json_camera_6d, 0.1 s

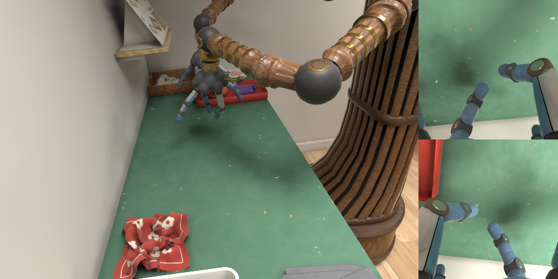R -13 -243 1319, 5 91 41, -37 40 -84, 29, tips 0 -37 179, 141 0 160, 0 12 179, -140 0 160. L 8 -115 1108, 3 78 63, 52 52 -68, 29, tips 0 37 179, 139 0 161, 0 -12 179, -140 0 160. Base. Camera 644, -10 -84 -52
{"right": {"position": [-0.013, -0.243, 1.319], "rotation": [0.929, 0.106, -0.356, -0.367, 0.398, -0.841], "gripper": 0.029, "thumb": [0.000, -0.037, 0.179], "index": [0.141, 0.000, 0.160], "middle": [0.000, 0.012, 0.179], "ring": [-0.140, 0.000, 0.160]}, "left": {"position": [0.008, -0.115, 1.108], "rotation": [0.852, -0.349, 0.390, 0.522, 0.521, -0.675], "gripper": 0.029, "thumb": [0.000, 0.037, 0.179], "index": [0.139, 0.000, 0.161], "middle": [0.000, -0.012, 0.179], "ring": [-0.140, 0.000, 0.160]}, "base": [0.000, 0.000, 0.000]}

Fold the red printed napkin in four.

{"right": {"position": [-0.012, -0.243, 1.318], "rotation": [0.929, 0.106, -0.355, -0.367, 0.399, -0.840], "gripper": 0.030, "thumb": [0.000, -0.037, 0.179], "index": [0.141, 0.000, 0.160], "middle": [0.000, 0.012, 0.179], "ring": [-0.140, 0.000, 0.160]}, "left": {"position": [0.009, -0.115, 1.107], "rotation": [0.852, -0.350, 0.389, 0.522, 0.523, -0.674], "gripper": 0.029, "thumb": [0.000, 0.037, 0.179], "index": [0.140, 0.000, 0.160], "middle": [0.000, -0.012, 0.178], "ring": [-0.140, 0.000, 0.160]}, "base": [-0.001, 0.035, 0.000]}
